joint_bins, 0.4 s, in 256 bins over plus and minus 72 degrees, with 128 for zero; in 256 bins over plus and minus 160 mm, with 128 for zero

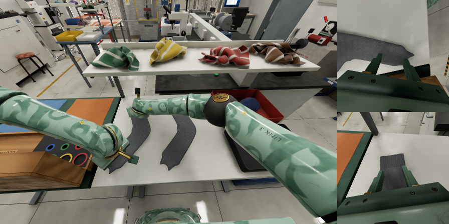R joints 88 -10 -107 59 -152 54 -123, 624 151 32, 63 30 -71, 42 -91 -1, 50. L joints 111 36 -129 136 91 -90 4, 356 201 33, 15 21 -97, -80 60 0, 59. Torso joints 272. Base. Head -3 48. Camera 173 -4 505, 67 -3 -74, -5 -100 0

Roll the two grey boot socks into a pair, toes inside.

126 125 128 121 129 125 126 116 122 130 131 127 126 124 128 136 129 128 128 128 128 128
